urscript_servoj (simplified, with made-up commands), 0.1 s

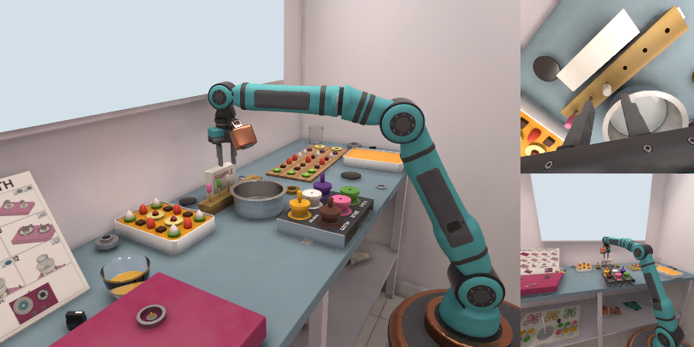R joints -33 24 64 0 92 -132, 755 453 146, 0 0 -100, -26 -97 0, 37. Base. Camera -202 1181 524, 69 -64 -33, -68 -73 -2
servoj([-0.5786, 0.4107, 1.1182, -0.0007, 1.6073, -2.2998])
rq_move(169)
set_base([0.000, 0.000, 0.0000])

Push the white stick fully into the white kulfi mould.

servoj([-0.5799, 0.4091, 1.1273, -0.0006, 1.6002, -2.2984])
